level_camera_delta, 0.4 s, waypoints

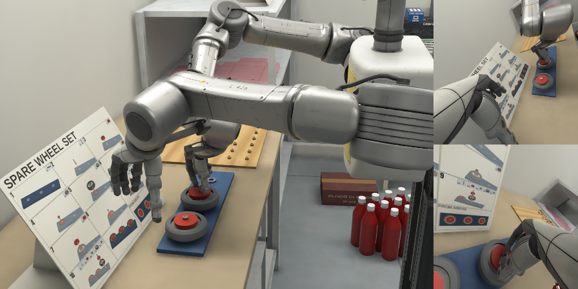R -68 639 1168, 0 100 0, -47 0 88, 7, tips 17 34 122, 18 67 124, 7 47 80, -11 43 71. L -149 477 831, 0 100 1, 55 1 -83, 104, tips 9 10 133, 25 -112 135, 6 -113 135, -11 -113 131. Base. Camera 708, -1 41 91, 100 4 0

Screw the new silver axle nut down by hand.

R500499501500396500499t500500500i500500500m500500500r500501499 L500500500 B500500500
